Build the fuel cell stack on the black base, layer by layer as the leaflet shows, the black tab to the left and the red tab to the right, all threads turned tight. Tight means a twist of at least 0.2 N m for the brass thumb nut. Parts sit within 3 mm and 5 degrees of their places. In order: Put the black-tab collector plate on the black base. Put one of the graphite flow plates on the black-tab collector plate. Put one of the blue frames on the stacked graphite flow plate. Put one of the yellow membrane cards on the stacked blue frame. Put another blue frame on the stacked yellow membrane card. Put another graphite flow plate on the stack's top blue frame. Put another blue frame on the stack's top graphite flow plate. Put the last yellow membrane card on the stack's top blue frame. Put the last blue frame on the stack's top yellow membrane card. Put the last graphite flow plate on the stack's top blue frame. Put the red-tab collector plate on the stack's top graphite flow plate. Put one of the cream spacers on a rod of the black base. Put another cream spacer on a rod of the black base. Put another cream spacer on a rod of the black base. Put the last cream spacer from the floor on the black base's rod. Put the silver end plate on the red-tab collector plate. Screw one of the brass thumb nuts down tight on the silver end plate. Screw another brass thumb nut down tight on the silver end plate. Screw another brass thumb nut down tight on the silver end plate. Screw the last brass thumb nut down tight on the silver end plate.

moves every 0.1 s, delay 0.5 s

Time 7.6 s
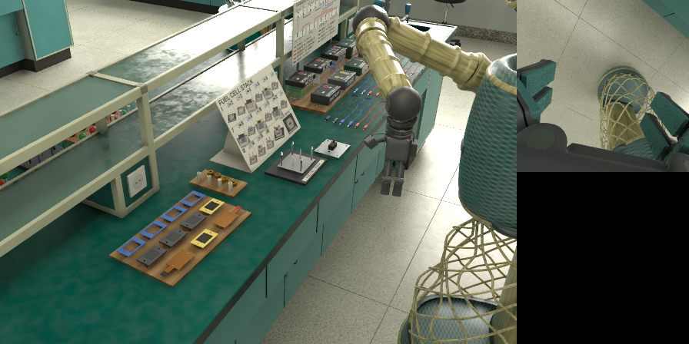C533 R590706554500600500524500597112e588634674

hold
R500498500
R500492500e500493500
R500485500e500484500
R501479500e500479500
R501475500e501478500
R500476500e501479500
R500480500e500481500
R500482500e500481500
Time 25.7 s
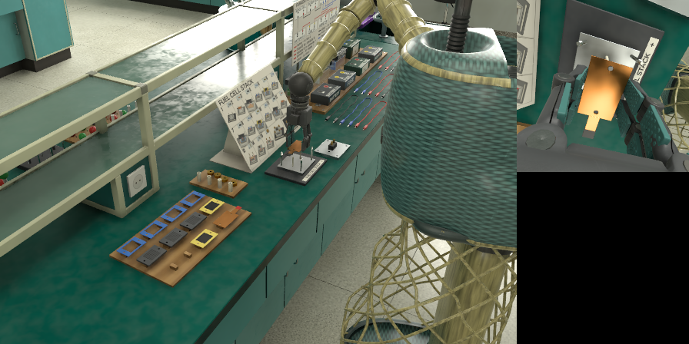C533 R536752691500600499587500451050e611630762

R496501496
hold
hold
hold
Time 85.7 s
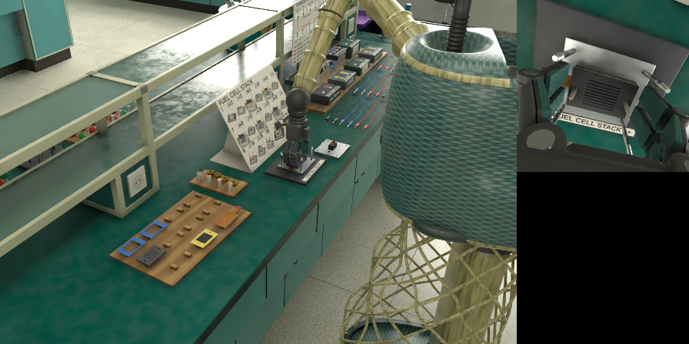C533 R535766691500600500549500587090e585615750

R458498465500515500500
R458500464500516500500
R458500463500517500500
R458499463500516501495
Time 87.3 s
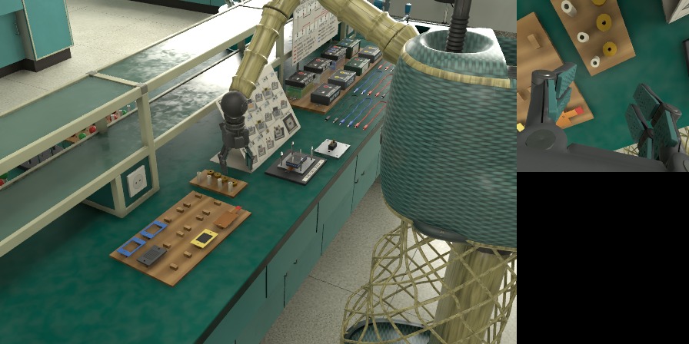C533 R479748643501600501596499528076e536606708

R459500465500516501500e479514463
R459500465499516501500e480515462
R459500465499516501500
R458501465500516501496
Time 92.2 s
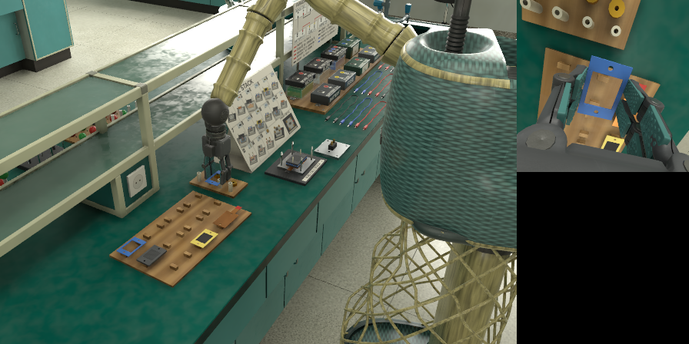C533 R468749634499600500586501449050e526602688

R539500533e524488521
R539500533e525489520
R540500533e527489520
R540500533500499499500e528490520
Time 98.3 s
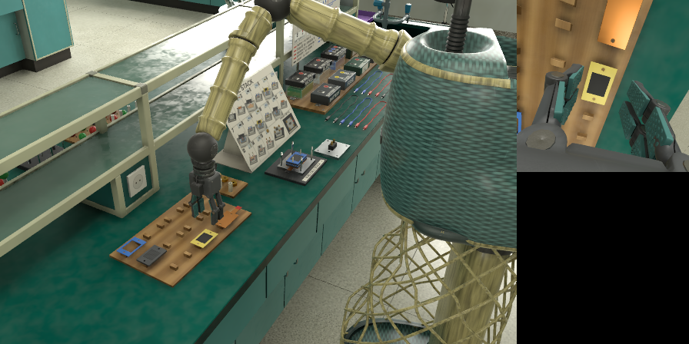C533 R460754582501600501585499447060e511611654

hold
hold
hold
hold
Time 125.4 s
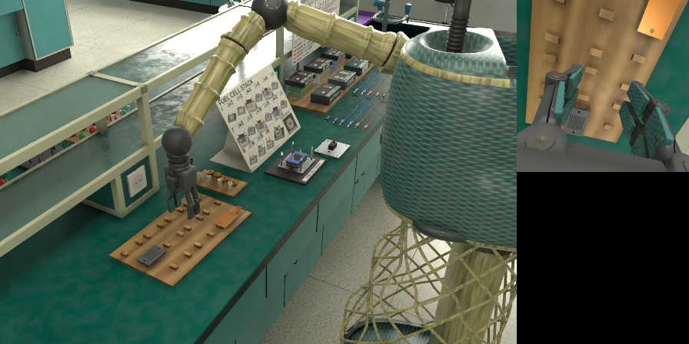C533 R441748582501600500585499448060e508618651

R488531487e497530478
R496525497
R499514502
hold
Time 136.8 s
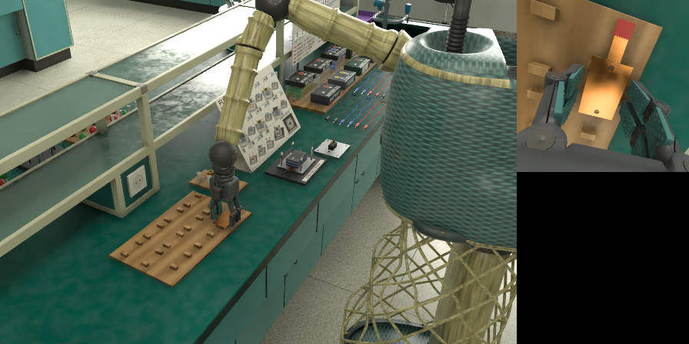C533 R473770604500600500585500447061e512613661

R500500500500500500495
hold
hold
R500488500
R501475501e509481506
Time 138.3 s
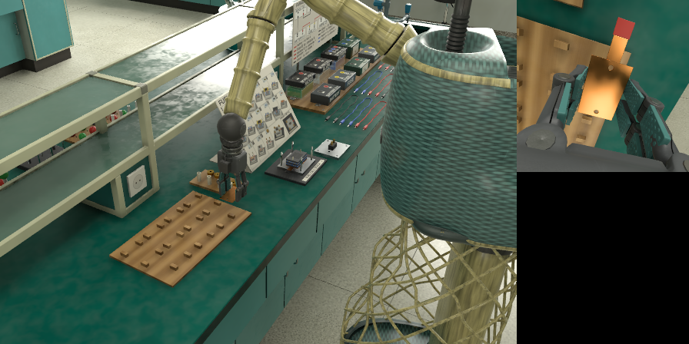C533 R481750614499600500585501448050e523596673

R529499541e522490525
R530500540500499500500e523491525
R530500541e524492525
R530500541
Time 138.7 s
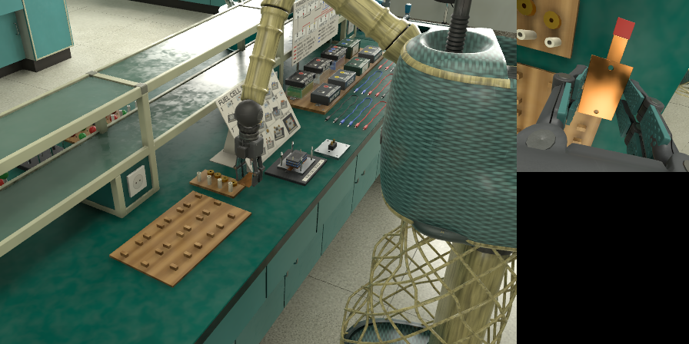C533 R494749632499600500585500448050e532589685

R530499541501499499500
R529500540
R529500540
R529500541e530495523
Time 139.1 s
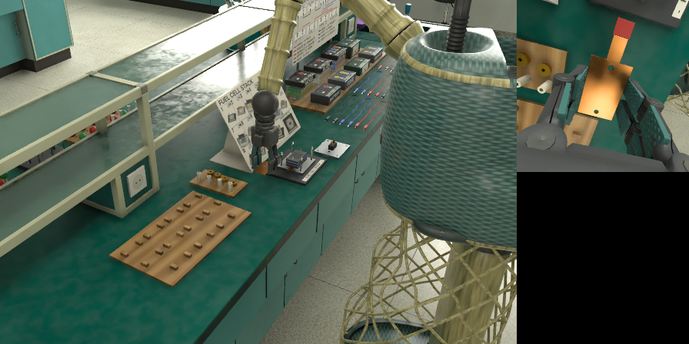C533 R507749650500600500586500449050e542585697

R530501540e529496521
R527503537501499499500e526499520
R519508527
R511512516
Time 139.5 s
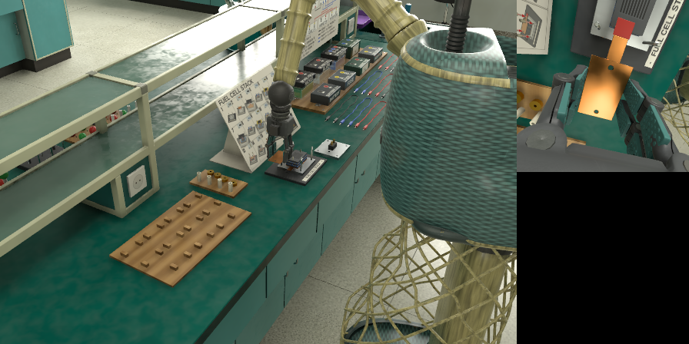C533 R520749669500600499587500450050e555583709

R504509507
hold
hold
hold
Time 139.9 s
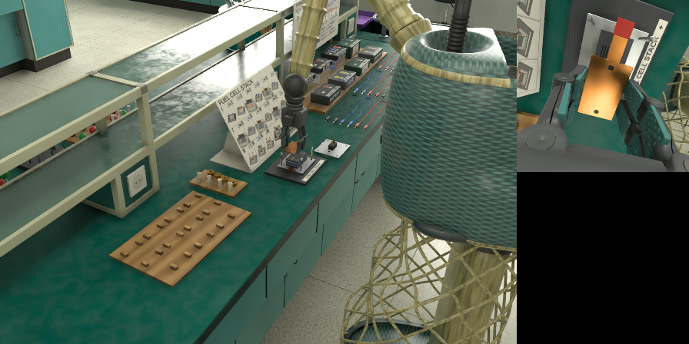C533 R533749686500600499587500451050e568581720

R500504499
R499508499
R499509499
R500509499
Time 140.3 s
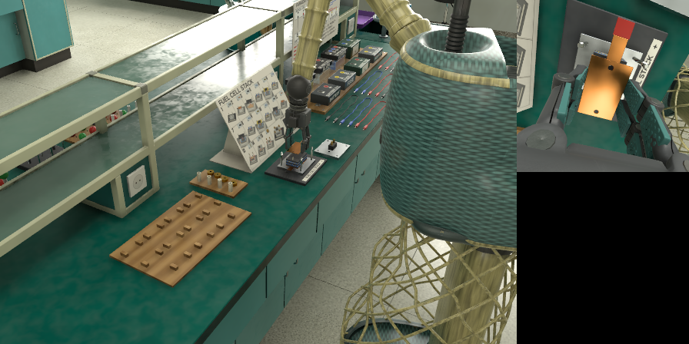C533 R536753691501600500587499451050e568584722

R500509499500500501500
R500509499
R500507500
R500505500
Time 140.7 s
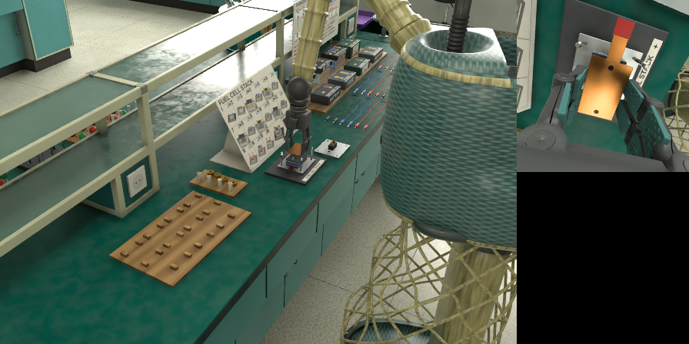C533 R536755691501600500587499451050e567585722

hold
hold
hold
R501500500
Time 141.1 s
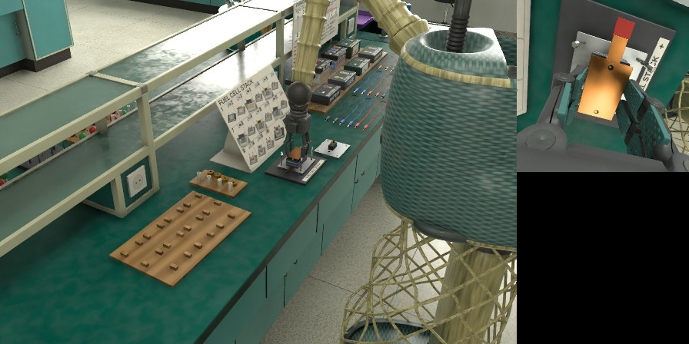C533 R536759690500600500587500451050e564589724

R500501500500500500510
R500501499
hold
hold
hold
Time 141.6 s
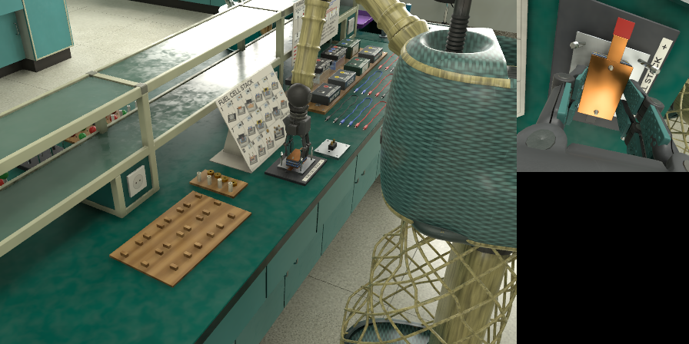C533 R536761690500600500587500451050e564591725

hold
R500488500
R498476498500499500497
R489470490500493500500
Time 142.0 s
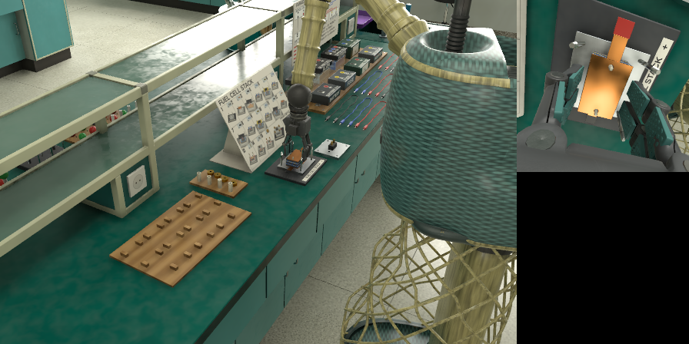C533 R536761690500600500587500451060e564591725

R479473482500486500493
R468484475500481499500
R462495471500477499496
R460500470500475500500
R459499469500474501495
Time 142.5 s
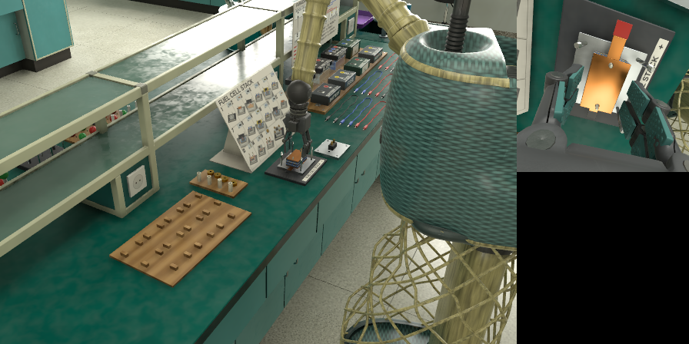C533 R535756690500600500587500451059e566586722

R460499468500474501500
R460499468499475500495
R459500469499475500500
R460501470500474501496
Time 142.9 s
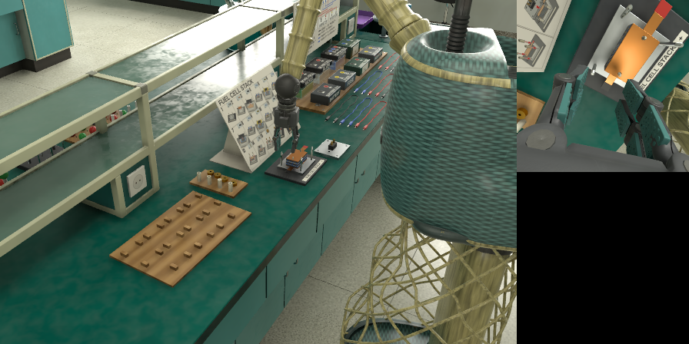C533 R523748680501600500597499477047e562583716

R460503469500474501500e474519487
R461506469499475501496e474521486
R464514471499477501500e472526486
R469522476500481501500
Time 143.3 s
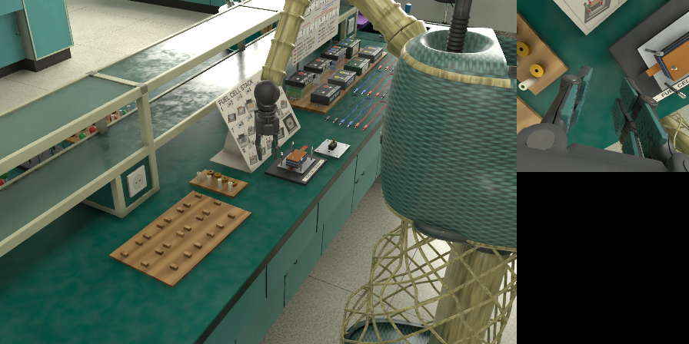C533 R505748666501600500599499517037e552590713

R481525486500488501500
R493523495
R499513499
R500503501500500501500
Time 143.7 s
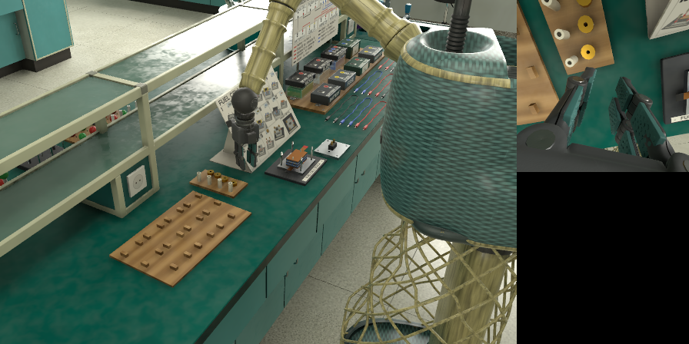C533 R487750653500600500584500554028e540599708

hold
hold
R500506500
R500512500
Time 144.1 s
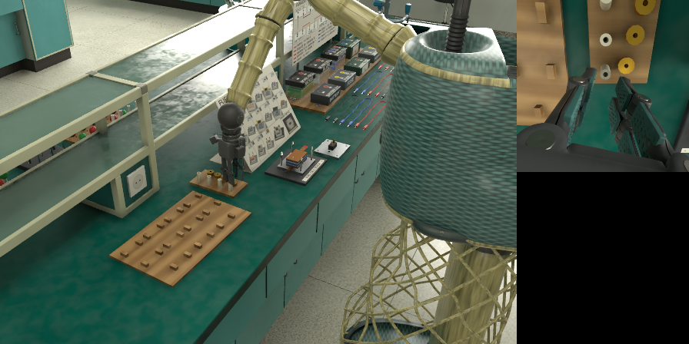C533 R478760646500600500572500569028e530609703

R500514500
R500512500
R500508500
hold
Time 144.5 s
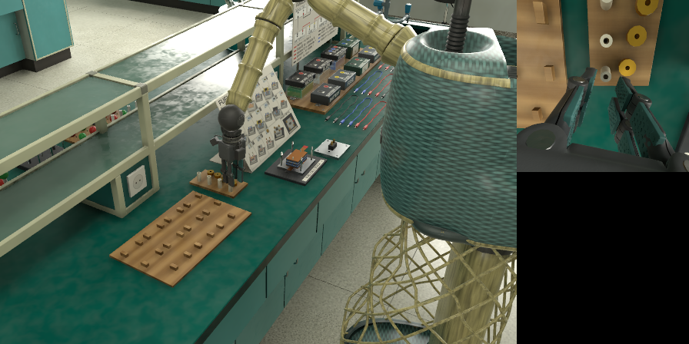C533 R478761646500600500572500569028e530610703

hold
R501500499500500500481
hold
hold
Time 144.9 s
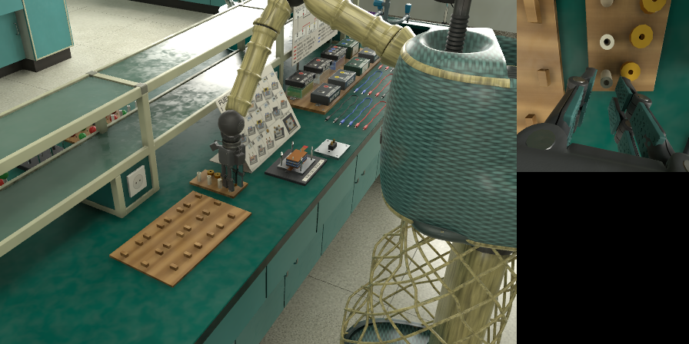C533 R478766646500600500572500569028e528614702

R500500500
hold
R500500500500500500495
hold
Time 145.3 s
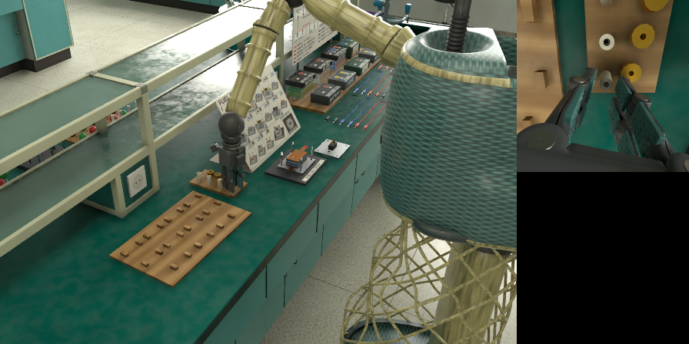C533 R478767646500600500572500569022e527614701

hold
R500488500
R500475500e511483504
R502462500e517475506
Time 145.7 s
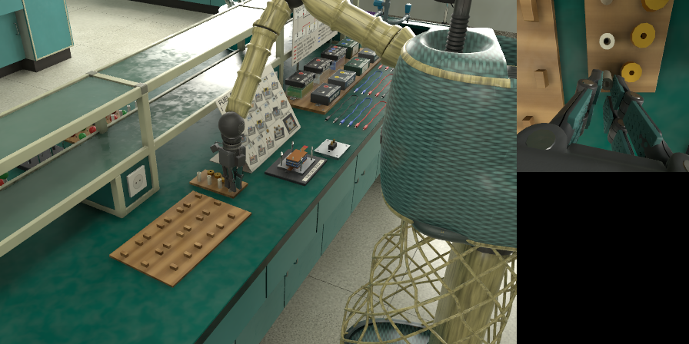C533 R478767646500600500572500569013e527614701

R505455501e522472510
R518460506e527472515
R531471513e530475518
R541484517e529480519
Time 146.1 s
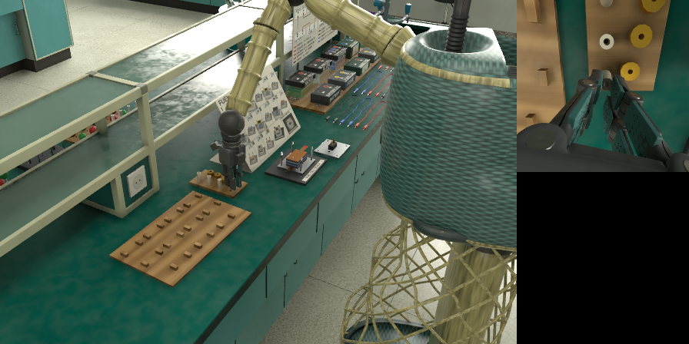C533 R478763646499600500572501569013e528613702

R545494519e527485518
R546499519e526487517
R547500519e526489517
R547501519e526490517
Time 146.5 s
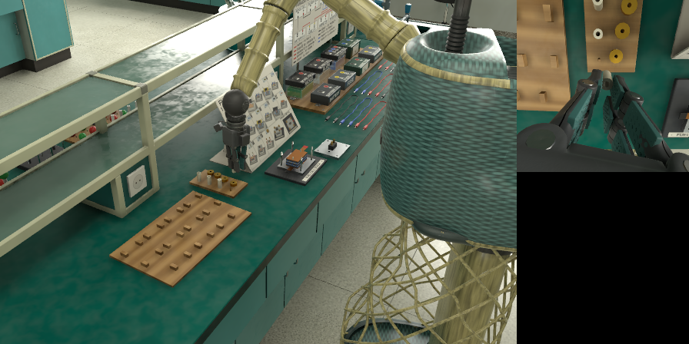C533 R483746648499600500572501569013e538601706

R547501520e527491517
R547500520e529492517
R546500519e530493517
R546501519
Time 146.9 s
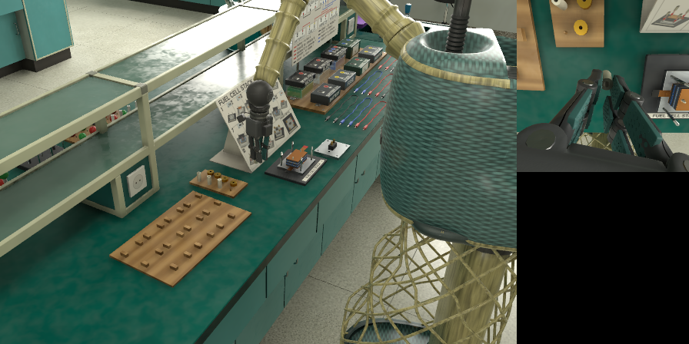C533 R503743656499600500572501569013e551593715

R543502518
R533505513
R521508508501500498500
R509506504
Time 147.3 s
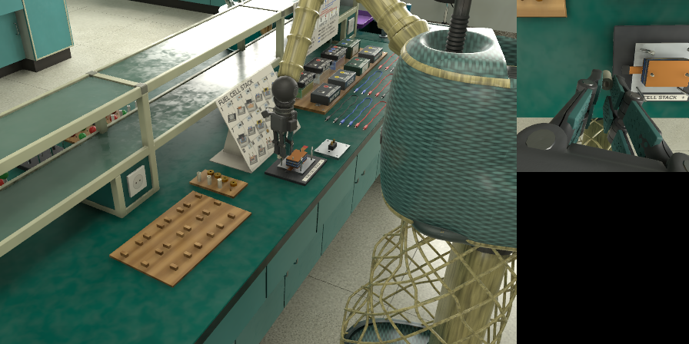C533 R524744665499600499572501569013e564589723

R502502501
R501500500500500500500
hold
R500500499
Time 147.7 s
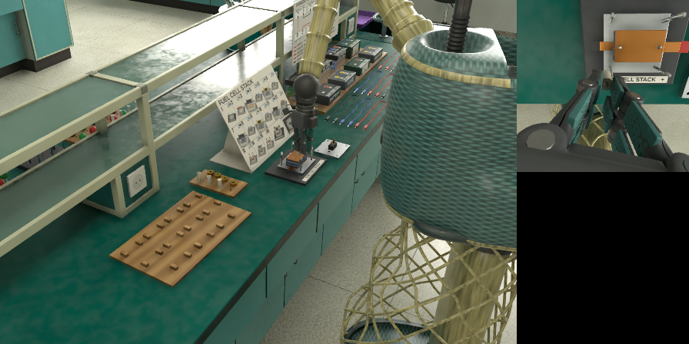C533 R540745672499600499572501569013e576588731

R499502499
R499504499
R499506500
R500506500
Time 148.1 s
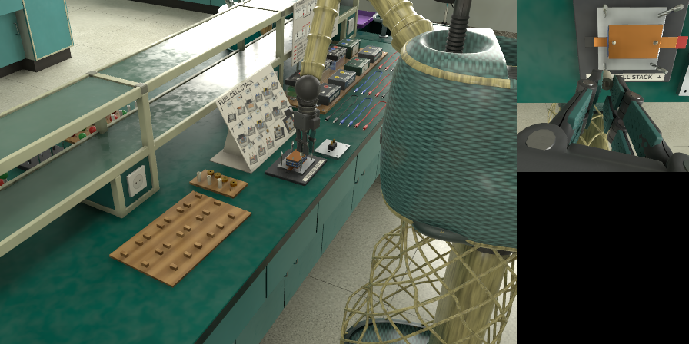C533 R542746673501600500572500569013e576589731

R500506500
R500507499
hold
hold
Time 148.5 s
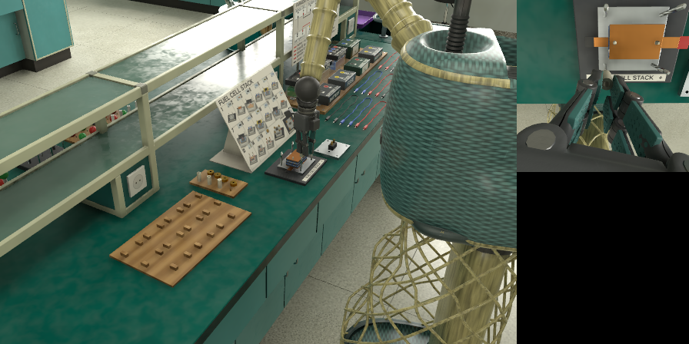C533 R542748673501600500572500569013e575590731

hold
R500500500
R500501500
R500509500
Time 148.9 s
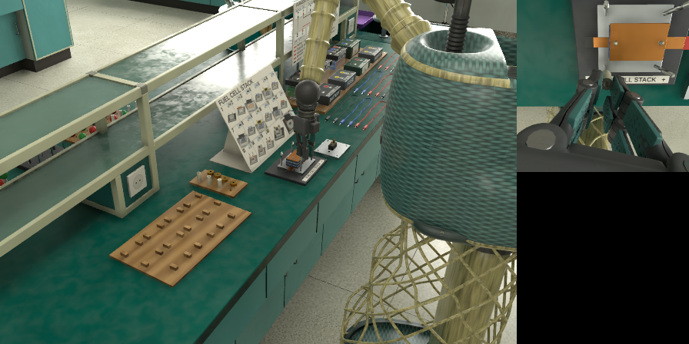C533 R542751673501600500572500569013e573592732

R500517500e490518506
R500523500e488524508
R500524500e488525507
R500518499
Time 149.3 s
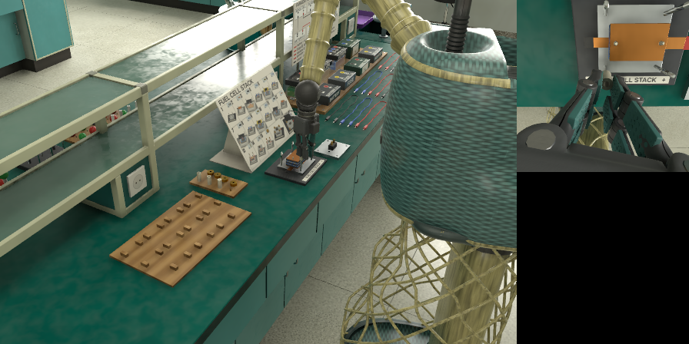C533 R542751673501600500572500569013e573592732

R500511499500500500511
hold
R500501500
hold
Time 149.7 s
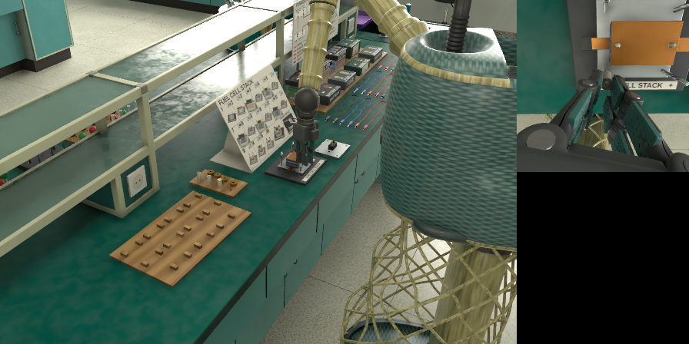C533 R542759673501600500572500569013e569599734

hold
hold
R500487499
R499474498
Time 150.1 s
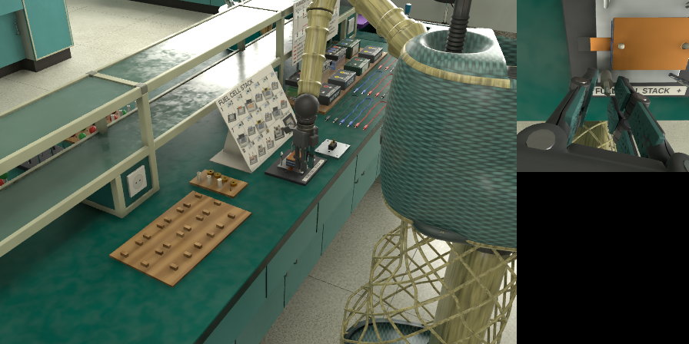C533 R542763673501600500572500569024e566605735

R490467496500497501500e510467486
R478468493500494500500e502468480
R463480489500491499500e486480476
R452493487500488500500e474495477
R448499486500487500500e471504481
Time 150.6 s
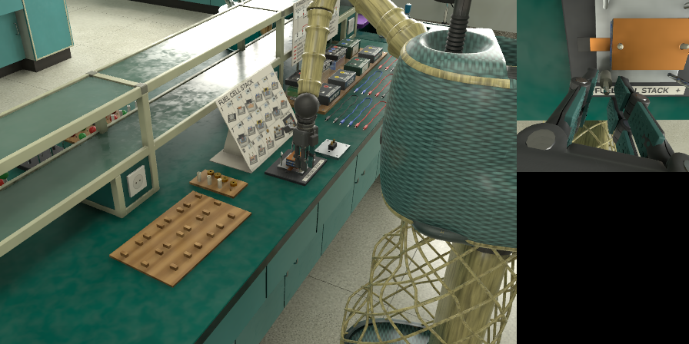C533 R541761673501600499572500569024e567603734

R449499487500487500503
R450500487500487501500
R449500486500487501500
R449500486500487501500
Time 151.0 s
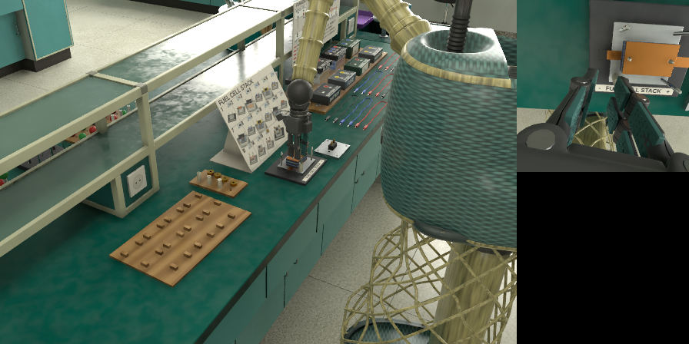C533 R532749670500600500566500575024e567590726

R449500486500487501500
R449502487499487501500
R451505487499487501500e475522488
R454513488500488501500
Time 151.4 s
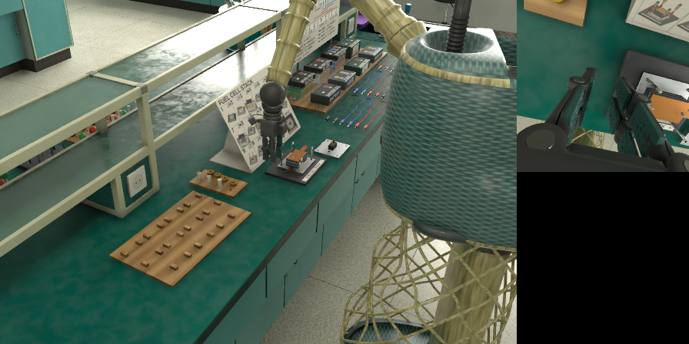C533 R509748664501600500550500587027e555594719

R459521489500490501500
R474525493500494501500
R490523498500498501500
R499514500
